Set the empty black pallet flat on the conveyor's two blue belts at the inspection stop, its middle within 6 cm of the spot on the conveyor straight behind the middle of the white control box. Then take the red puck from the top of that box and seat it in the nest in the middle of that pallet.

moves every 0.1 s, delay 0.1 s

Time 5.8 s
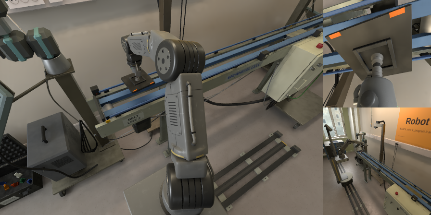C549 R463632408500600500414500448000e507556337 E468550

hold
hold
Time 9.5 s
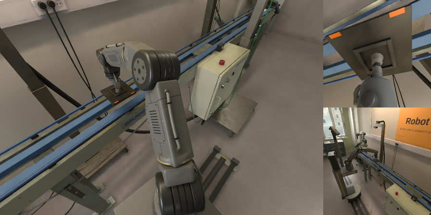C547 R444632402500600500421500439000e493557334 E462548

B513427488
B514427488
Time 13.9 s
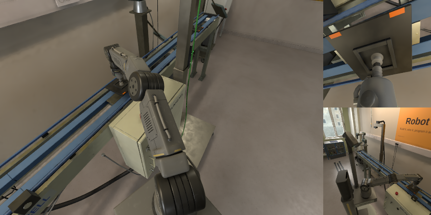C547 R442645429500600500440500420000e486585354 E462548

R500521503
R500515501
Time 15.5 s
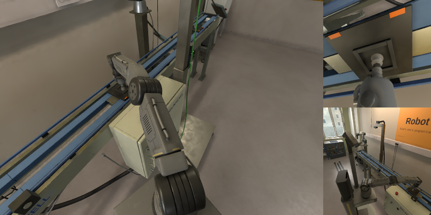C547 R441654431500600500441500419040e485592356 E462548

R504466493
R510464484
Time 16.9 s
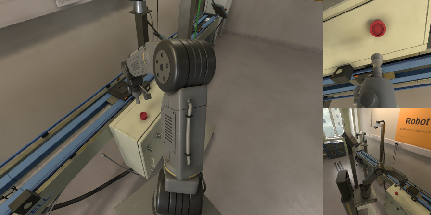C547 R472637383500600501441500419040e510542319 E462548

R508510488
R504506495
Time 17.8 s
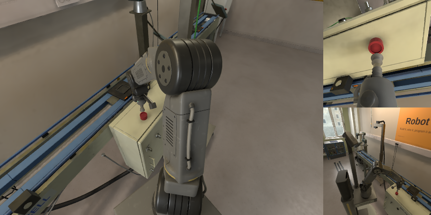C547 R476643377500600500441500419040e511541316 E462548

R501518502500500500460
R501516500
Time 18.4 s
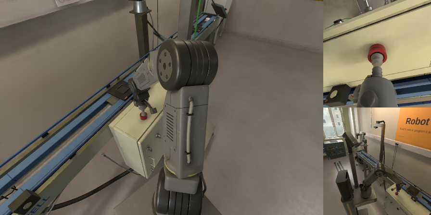C547 R477651377500600500441500419040e512544322 E462548

R500501500
hold
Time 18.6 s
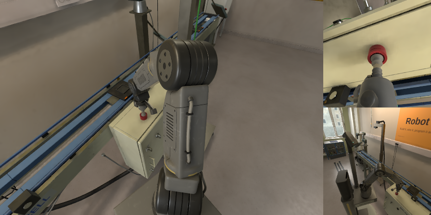C547 R477652377500600500441500419000e512544322 E462548

hold
R500493500
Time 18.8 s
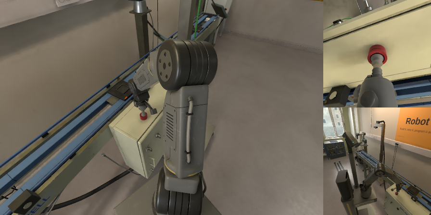C547 R477652377500600500441500419000e512544322 E462548

R500483500
R499471501
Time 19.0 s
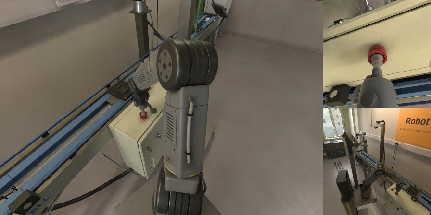C547 R477650377500600500441500419000e512544322 E462548

R498463504
R490462515
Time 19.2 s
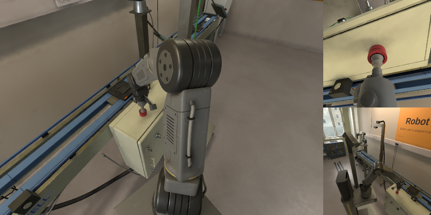C547 R476643378500600500441500419000e512542318 E462548

R481468528
R475482538
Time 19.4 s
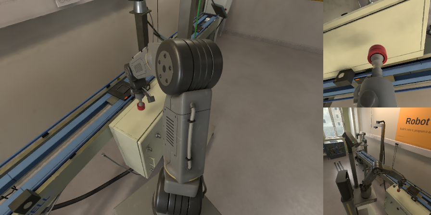C547 R474634382500600500441500419000e511541316 E462548

R473494542
R471499544
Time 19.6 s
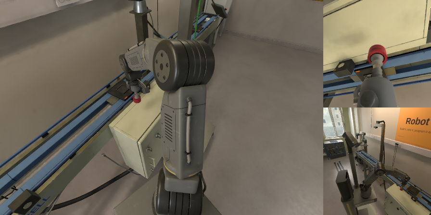C547 R468631391500600499441500419000e510544322 E462548

R470500544
R470500544
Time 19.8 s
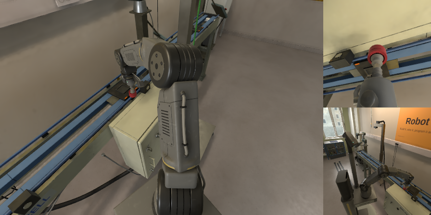C547 R463631398500600499441500419000e507550330 E462548

R470501544
R471505544
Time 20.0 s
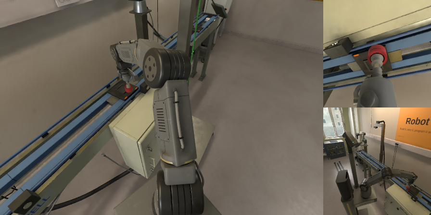C547 R455631410501600499441500419000e503557338 E462548

R472510543
R477518536
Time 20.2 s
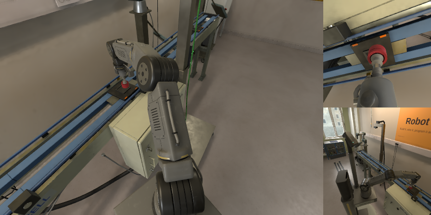C547 R449633420501600499441499419000e496566346 E462548

R482523527
R488520518
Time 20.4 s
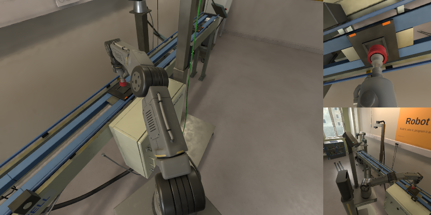C547 R444637427500600499441499419000e490578351 E462548

R493515510
R497508504
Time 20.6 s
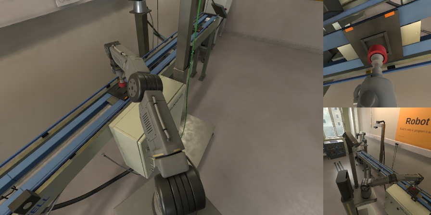C547 R442641430500600499441500419000e485587354 E462548

hold
hold
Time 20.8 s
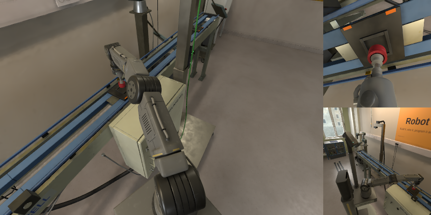C547 R441643431500600500441500419000e484590355 E462548

hold
R500506500
R500512500
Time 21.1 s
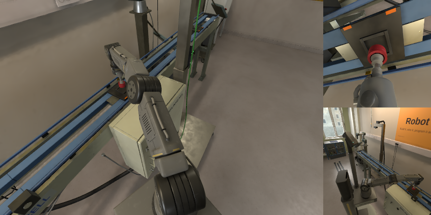C547 R441643431500600500441500419000e484589355 E462548

R500514500
R500512500
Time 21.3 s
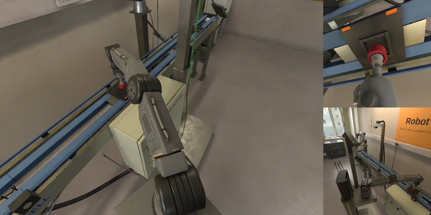C547 R441645431500600500441500419000e484590355 E462548

R500510500
R500508500
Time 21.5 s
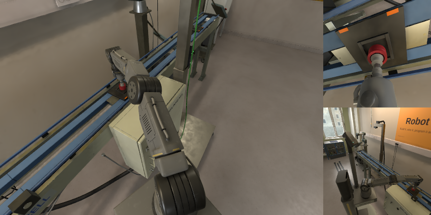C547 R441648431500600500441500419000e484591355 E462548

R500505500
R500503500500500500530
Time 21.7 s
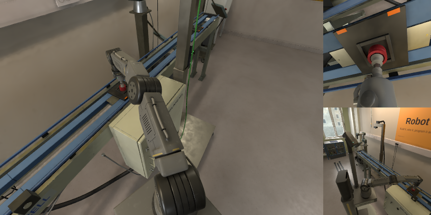C547 R441649431500600500441500419000e484591356 E462548

hold
hold
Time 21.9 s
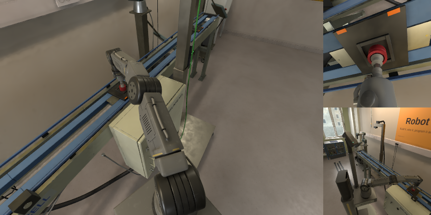C547 R441649431500600500441500419000e484591356 E462548

hold
hold
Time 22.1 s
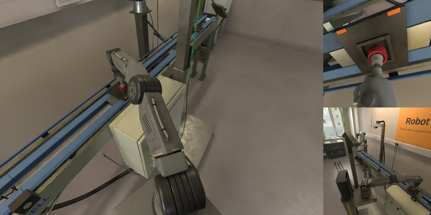C547 R441650431500600500441500419040e484591356 E462548

hold
hold
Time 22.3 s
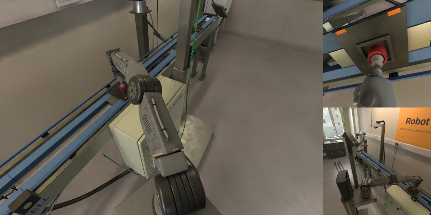C547 R441650431500600500441500419040e484591356 E462548

hold
R500494500
R501486500
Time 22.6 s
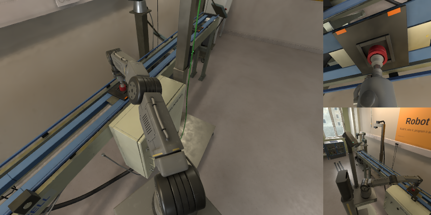C547 R441650431500600500441500419040e484591356 E462548

R502475497
R504466492
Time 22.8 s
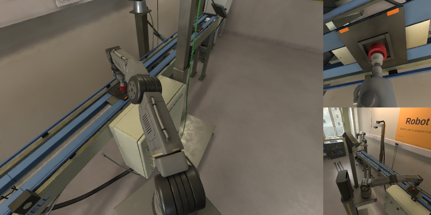C547 R442646431500600500441500419040e485590355 E462548

R508462483e518462489
R511463475e524454484
